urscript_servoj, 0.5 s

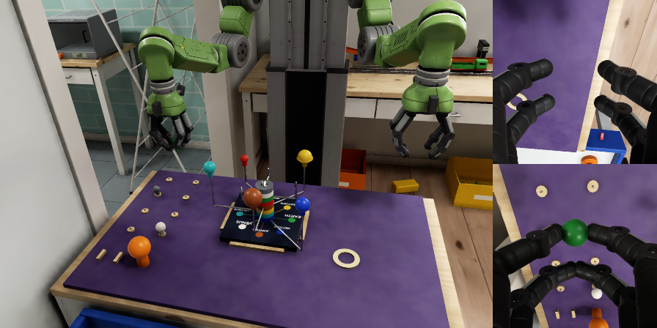R joints 16 -20 40 93 122 145 20, 398 -290 938, 1 -1 -100, 6 100 -1, 17, tips 19 -16 145, 18 17 146, -18 5 141, -18 -4 141. L joints 18 -23 55 85 112 157 10, 406 304 984, 0 0 -100, -11 99 0, 38, tips 19 27 146, 18 -27 146, -18 -27 146, -18 27 146. Torso joints 827. Base. Camera 1203 155 1408, -82 -25 -52, -26 96 -6
servoj([0.2792, -0.3553, 0.6926, 1.6175, 2.1270, 2.5337, 0.3439]) # right
rq_move(221) # right
set_thumb([0.019, -0.016, 0.145]) # right
set_index([0.018, 0.017, 0.146]) # right
set_middle([-0.018, 0.005, 0.141]) # right
set_ring([-0.018, -0.004, 0.141]) # right
servoj([0.3148, -0.4050, 0.9561, 1.4751, 1.9560, 2.7406, 0.1796]) # left
rq_move(177) # left
set_thumb([0.019, 0.027, 0.146]) # left
set_index([0.018, -0.027, 0.146]) # left
set_middle([-0.018, -0.027, 0.146]) # left
set_ring([-0.018, 0.027, 0.146]) # left
set_torso([0.827])
set_base([0.000, 0.000, 0.0000])

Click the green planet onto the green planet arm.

servoj([-0.1254, -0.2341, 0.7551, 1.4957, 1.9901, 2.7030, 0.6082]) # right
rq_move(251) # right
set_thumb([0.019, 0.020, 0.123]) # right
set_index([0.018, -0.033, 0.109]) # right
set_middle([-0.018, -0.030, 0.113]) # right
set_ring([-0.018, 0.031, 0.113]) # right
servoj([0.3158, -0.3980, 0.9354, 1.4845, 1.9690, 2.7270, 0.1911]) # left
rq_move(178) # left
set_middle([-0.018, -0.026, 0.146]) # left
set_torso([0.830])
set_base([0.000, 0.000, -0.0004])
